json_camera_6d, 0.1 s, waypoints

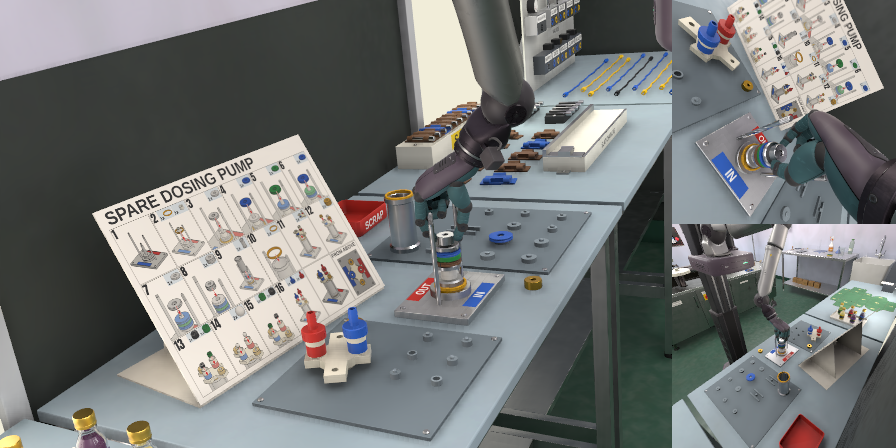R 170 16 1296, 17 85 50, -98 8 20, 12, tips 16 26 124, 15 63 125, 6 44 68, -9 40 61, -21 40 55. Base. Camera 1369, -13 -94 -32
{"arm": {"position": [0.170, 0.016, 1.296], "rotation": [-0.127, 0.522, -0.843, -0.977, 0.083, 0.199], "gripper": 0.012, "thumb": [0.016, 0.026, 0.124], "index": [0.015, 0.063, 0.125], "middle": [0.006, 0.044, 0.068], "ring": [-0.009, 0.040, 0.061], "little": [-0.021, 0.040, 0.055]}, "base": [0.000, 0.000, 0.000]}

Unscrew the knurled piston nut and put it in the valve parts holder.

{"arm": {"position": [0.172, 0.016, 1.295], "rotation": [0.474, 0.238, -0.848, -0.872, 0.264, -0.413], "gripper": 0.000, "thumb": [0.015, 0.040, 0.121], "index": [0.017, 0.053, 0.122], "middle": [0.006, 0.044, 0.064], "ring": [-0.010, 0.041, 0.058], "little": [-0.021, 0.041, 0.052]}, "base": [0.000, 0.000, 0.000]}
